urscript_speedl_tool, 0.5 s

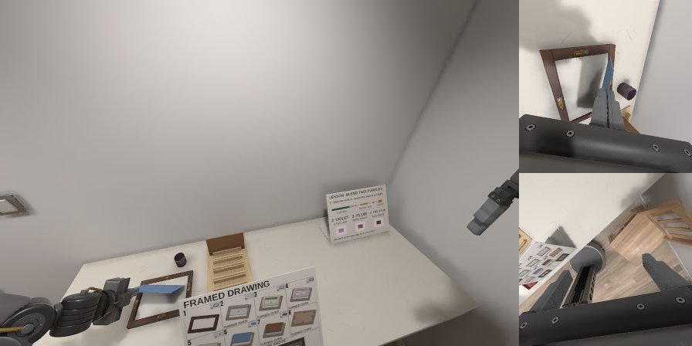R 467 258 206, 0 100 0, 97 0 -25, 110. L -449 691 299, 1 82 57, 1 -57 82, 0. Base. Head 14 32. Camera 822, 0 53 85, 100 0 0

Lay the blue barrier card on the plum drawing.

speedl(in_tool([0.000, 0.000, 0.000, 0.00, 0.00, 0.00]), a=5) # right
rq_move(0) # right
speedl(in_tool([0.001, -0.012, 0.022, 0.00, -0.01, 0.01]), a=5) # left
rq_move(255) # left
set_base([0.000, 0.000, 0.000])
set_head([0.00, 0.00])
